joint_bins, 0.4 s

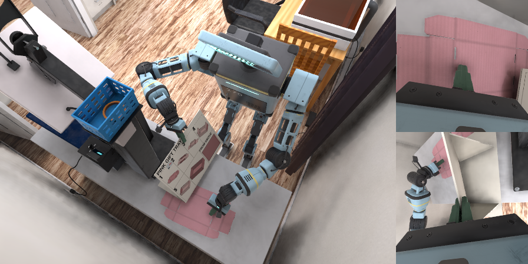R joints 96 56 -67 119 -89 72 66, 468 -166 1043, 22 47 -85, -3 -87 -49, 3. L joints 71 11 -52 56 -141 58 31, 678 106 778, 45 -21 -87, -8 -98 20, 0. Torso joints 454. Base. Camera 882 226 2178, -38 -27 -88, -49 87 -6

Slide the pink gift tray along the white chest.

128 128 128 128 128 128 128 1 139 110 124 117 120 133 138 0 128 128 128 128
